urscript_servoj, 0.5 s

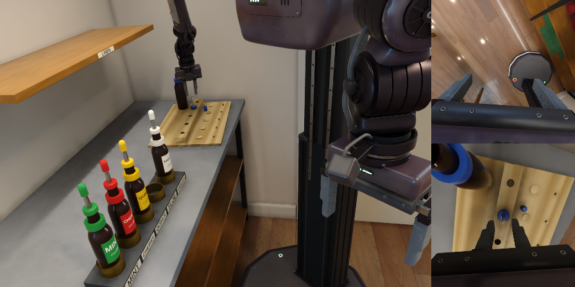R joints 9 94 -122 72 20 14 -146, -60 -699 120, -6 -12 -99, -88 48 0, 30. L joints -29 98 14 125 -74 -3 127, 336 365 297, 0 0 -100, 0 -100 0, 110. Torso joints 930. Base. Camera 670 523 637, -49 -72 -49, -79 61 -11
servoj([0.1586, 1.6423, -2.1280, 1.2603, 0.3461, 0.2420, -2.5468]) # right
rq_move(185) # right
servoj([-0.5065, 1.7087, 0.2461, 2.1762, -1.2846, -0.0477, 2.2209]) # left
rq_move(0) # left
set_torso([0.930])
set_base([0.000, 0.000, 0.0000])

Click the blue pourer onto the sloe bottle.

servoj([0.1053, 1.4632, -2.1599, 1.0862, 0.4163, 0.2177, -2.4225]) # right
